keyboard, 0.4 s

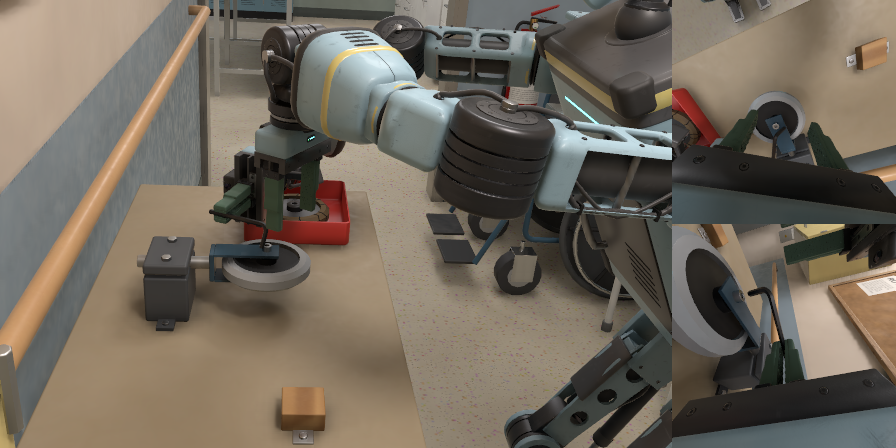R -134 447 966, -37 3 -93, 0 -100 -4, 5. L -35 411 903, 0 100 0, -50 -1 -86, 70. Base. Camera 580, 2 43 90, 100 -6 0

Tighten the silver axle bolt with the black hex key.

R> a1 r5 s2 i7 q1 l3 x5
